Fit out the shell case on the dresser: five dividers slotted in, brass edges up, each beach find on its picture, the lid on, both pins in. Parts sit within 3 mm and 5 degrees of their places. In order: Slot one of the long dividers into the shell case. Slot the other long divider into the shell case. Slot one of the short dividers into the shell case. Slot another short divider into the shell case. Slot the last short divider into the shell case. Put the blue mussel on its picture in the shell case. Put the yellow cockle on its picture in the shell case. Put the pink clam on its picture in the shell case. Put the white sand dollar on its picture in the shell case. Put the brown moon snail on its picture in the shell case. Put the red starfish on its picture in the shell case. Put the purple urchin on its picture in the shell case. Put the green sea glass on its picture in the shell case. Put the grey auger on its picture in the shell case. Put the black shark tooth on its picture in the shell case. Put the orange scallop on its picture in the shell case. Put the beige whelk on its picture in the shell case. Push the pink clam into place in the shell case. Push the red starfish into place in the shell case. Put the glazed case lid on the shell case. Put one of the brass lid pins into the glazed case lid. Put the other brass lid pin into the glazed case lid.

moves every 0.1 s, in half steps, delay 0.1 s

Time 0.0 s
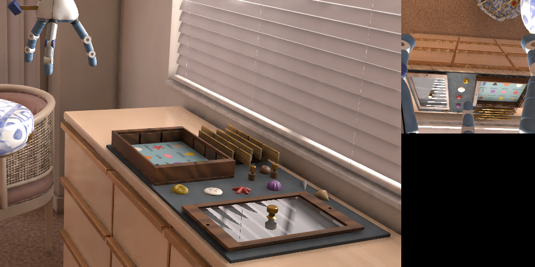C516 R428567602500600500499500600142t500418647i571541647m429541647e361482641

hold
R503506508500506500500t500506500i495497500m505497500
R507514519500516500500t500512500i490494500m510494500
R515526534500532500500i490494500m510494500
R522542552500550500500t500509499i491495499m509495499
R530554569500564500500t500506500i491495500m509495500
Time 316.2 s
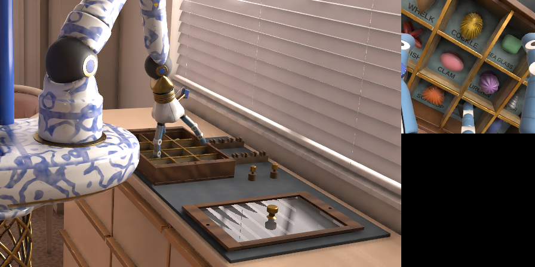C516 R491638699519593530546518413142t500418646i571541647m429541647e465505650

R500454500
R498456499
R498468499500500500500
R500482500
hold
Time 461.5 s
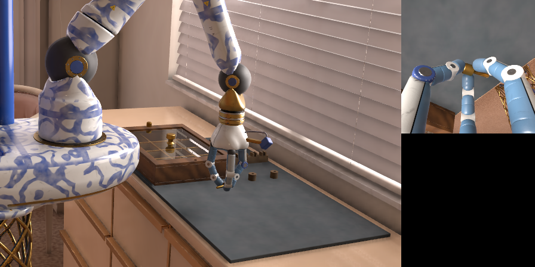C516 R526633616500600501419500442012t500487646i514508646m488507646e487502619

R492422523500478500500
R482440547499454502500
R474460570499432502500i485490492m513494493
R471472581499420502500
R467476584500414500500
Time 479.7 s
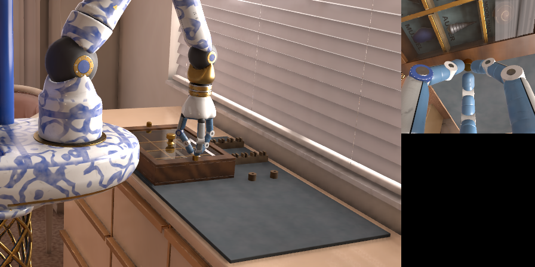C516 R507631662499600500595501470012t500485646i512507645m489507645e475499633

hold
R500476500t500494501i506503501m494503501
R501450498t500488500i511506500m490506500
R497430492t500484500i515508500m486508500
R495420482t500484500i515508500m485509500
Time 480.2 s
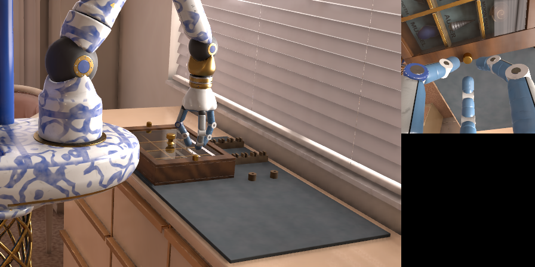C516 R507624662500600500595501470031t500476647i520512647m480511647e472497630

R491418458
R487420434
R482424421
R482430421i501501500
R486446436
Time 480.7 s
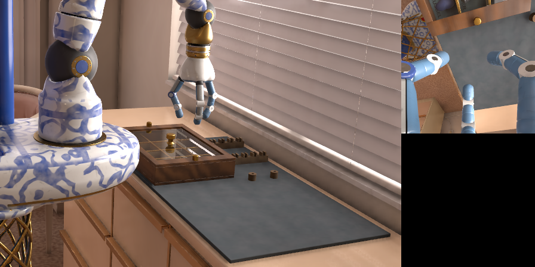C516 R503602647500600501595500470059t500463647i533518647m467519647e456486614

R490464456
R496482476
R500494491
hold
hold
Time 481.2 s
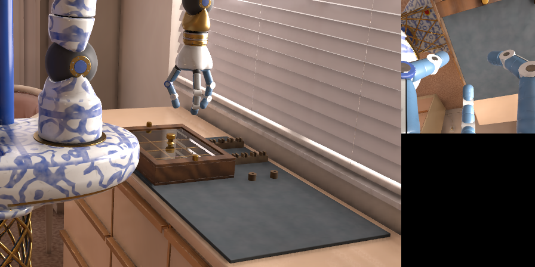C516 R502595639500600500595500470060t500462647i533519647m467519647e446483606

hold
hold
hold
hold
hold
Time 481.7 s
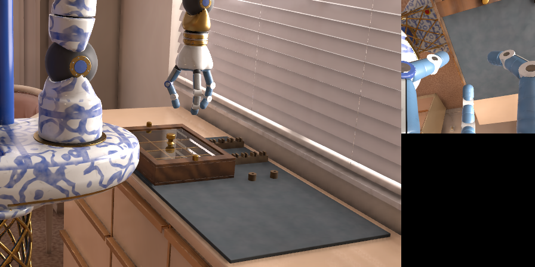C516 R502595639500600500595500470060t500462647i533519647m467519647e446483606

hold
hold
hold
hold
hold
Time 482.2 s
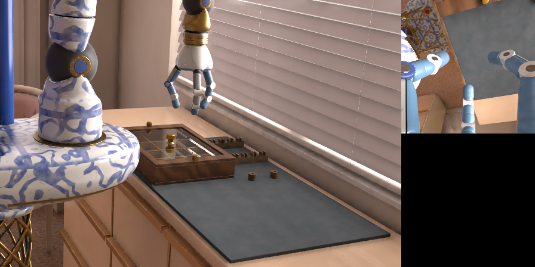C516 R502595639500600500595500470060t500462647i533519647m467519647e446483606

done
